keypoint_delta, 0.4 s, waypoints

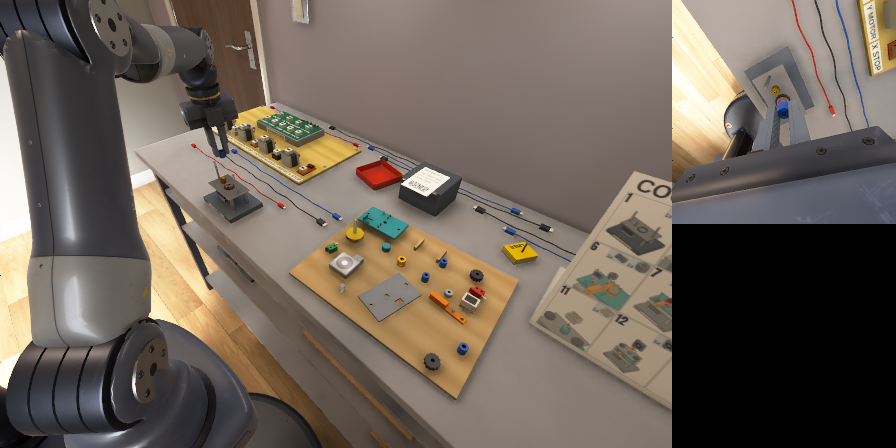R -286 368 685, 1 100 -1, 82 0 58, 14. Base. Camera 522, 0 67 74, 100 0 0

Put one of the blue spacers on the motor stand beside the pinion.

R472509510502500503494500497 B500500500
